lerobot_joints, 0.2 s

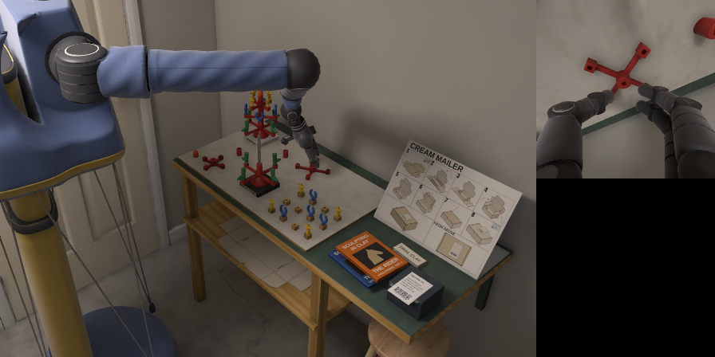R joints 89 24 -122 89 -47 -24 87, 899 -120 71, 42 -1 -91, 37 91 16, 38, tips 0 -31 177, 15 30 178, -15 29 178. Torso joints 883. Base. Camera -224 -1682 1300, 42 71 -57, 86 -51 -1
{"j1.pos": 88.8, "j2.pos": 24.5, "j3.pos": -122.2, "j4.pos": 89.2, "j5.pos": -47.0, "j6.pos": -23.5, "j7.pos": 86.7, "grip.pos": 25, "thumb_x.pos": 0.0, "thumb_y.pos": -31.1, "thumb_z.pos": 176.9, "index_x.pos": 15.2, "index_y.pos": 29.5, "index_z.pos": 178.0, "middle_x.pos": -15.2, "middle_y.pos": 29.0, "middle_z.pos": 177.6, "t1.pos": 883.3, "forward.pos": 0.0, "left.pos": 0.0, "turn_left.pos": 0.0}

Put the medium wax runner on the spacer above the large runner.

{"j1.pos": 87.9, "j2.pos": 24.2, "j3.pos": -122.4, "j4.pos": 88.7, "j5.pos": -46.3, "j6.pos": -24.4, "j7.pos": 86.3, "grip.pos": 25, "thumb_x.pos": 0.0, "thumb_y.pos": -31.2, "thumb_z.pos": 176.9, "index_x.pos": 15.2, "index_y.pos": 29.8, "index_z.pos": 177.9, "middle_x.pos": -15.2, "middle_y.pos": 29.1, "middle_z.pos": 177.6, "t1.pos": 883.3, "forward.pos": 0.1, "left.pos": 0.0, "turn_left.pos": 0.0}
